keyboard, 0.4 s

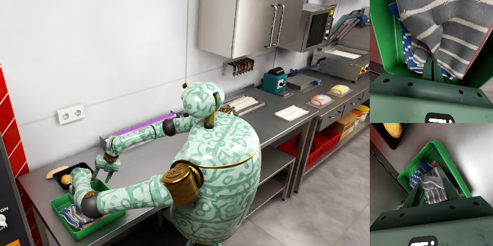R -385 974 1183, -41 90 -13, 86 43 28, 54. L -463 1049 1055, -20 98 9, 67 20 -72, 2. Base. Camera 1105, 1 48 88, 100 -3 0

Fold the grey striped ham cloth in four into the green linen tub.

R> a8 f7 w4 i4 q12 j3 x3 L> x2
